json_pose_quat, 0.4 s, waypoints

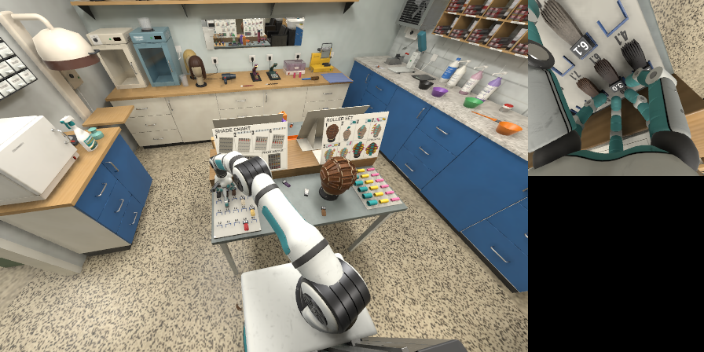R 717 278 39, 8 -1 -100, 100 -1 8, 93, tips 0 -119 127, 28 -2 143, 13 19 147, -13 18 147, -28 -1 145. Base. Head -11 48. Camera 21 175 906, 65 -13 -75, -19 -98 0
{"arm": {"position": [0.717, 0.278, 0.039], "rotation": [0.029, 0.710, 0.704, 0.025], "gripper": 0.093, "thumb": [0.000, -0.119, 0.127], "index": [0.028, -0.002, 0.143], "middle": [0.013, 0.019, 0.147], "ring": [-0.013, 0.018, 0.147], "little": [-0.028, -0.001, 0.145]}, "base": [0.000, 0.000, 0.000], "head": [-0.188, 0.841]}

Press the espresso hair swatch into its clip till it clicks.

{"arm": {"position": [0.709, 0.268, 0.037], "rotation": [0.000, 0.709, 0.705, -0.003], "index": [0.026, -0.007, 0.146], "middle": [0.014, 0.018, 0.146], "little": [-0.026, -0.007, 0.146]}}
